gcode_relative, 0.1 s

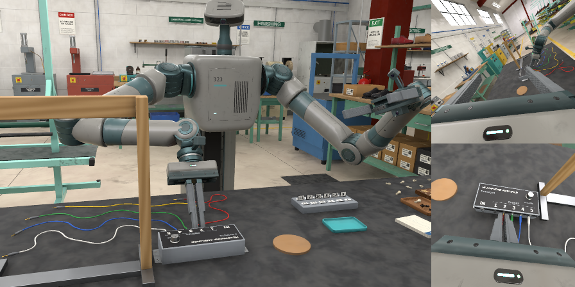R 651 -313 33, 63 -8 -77, -12 -99 1, 6. L 680 155 319, 23 -97 -7, -89 -18 -42, 128. Camera 1429 -586 439, -90 36 -23, 37 93 2

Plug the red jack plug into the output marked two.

T1 G91 G1 X0.5 Y0.1 Z-0.2 A0.0 B0.0 C0.0 S0.0
T2 G91 G1 X0.5 Y0.1 Z-0.2
